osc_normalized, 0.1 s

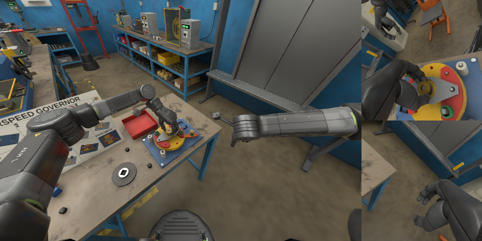R 400 -253 114, 0 0 -100, 75 -67 0, 31, tips 15 24 124, 24 70 126, 6 70 125, -10 40 66, -22 39 60. L 479 61 96, 0 0 -100, 37 93 0, 26, tips 15 -26 124, 24 -66 125, 7 -68 125, -10 -42 56, -22 -41 51. Base. Head 0 45. Camera 75 0 580, 70 0 -71, 0 -100 0

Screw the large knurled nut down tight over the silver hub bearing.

[0.000, -0.003, -0.001, 0.000, 0.000, 0.000, 0.34, 0.000, 0.000, 0.000, 0.000, 0.000, 0.000, 0.000, 0.000, 0.000, 0.000, 0.000, 0.000, 0.000, 0.000, 0.000, 0.001, -0.003, 0.000, -0.009, 0.000, -0.350, 0.74, -0.006, 0.044, 0.006, 0.006, -0.025, 0.006, 0.000, -0.025, 0.006, 0.000, 0.000, 0.000, 0.000, 0.000, 0.000, 0.000, 0.000, 0.000, 0.000, 0.000]
